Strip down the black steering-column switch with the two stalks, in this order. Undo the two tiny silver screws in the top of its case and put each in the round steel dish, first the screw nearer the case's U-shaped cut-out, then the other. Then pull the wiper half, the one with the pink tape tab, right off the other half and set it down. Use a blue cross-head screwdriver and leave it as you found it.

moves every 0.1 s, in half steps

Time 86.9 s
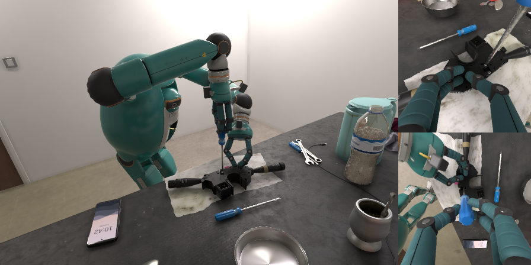C525 R514573409500600500536500407009t500486644i512515646m488511645e445531385 L526612414481570431404501528002t500510645i512491646m488490647e520566526

R500508500500406500500
R501508498501406503500
R501508498501406503500
R501506498501406503500
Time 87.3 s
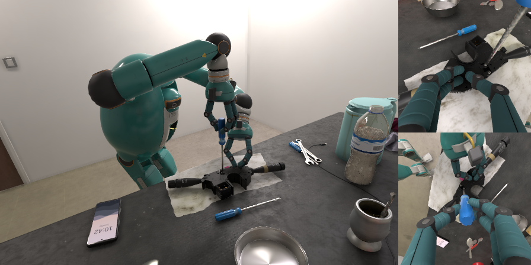C525 R514573409500600500582500443009t500487644i512515646m488511645e445532385 L526612414481570431404501528002t500510645i512491646m488490647e520566527

R500508500499406502500
R501508498500406500500
R501508498502406501500
R501508498501406503500
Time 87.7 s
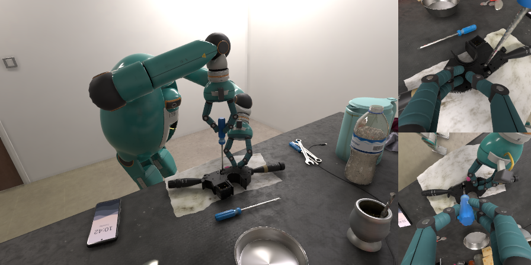C525 R514573409500600500599500515009t500487644i512515646m488511645e445534385 L526612414481570431404501528002t500510645i512491646m488491647e520566527

R501506498499406502500 Lm500495502
R501508498499406502500
R499508497499406502500
R499508497501406503500
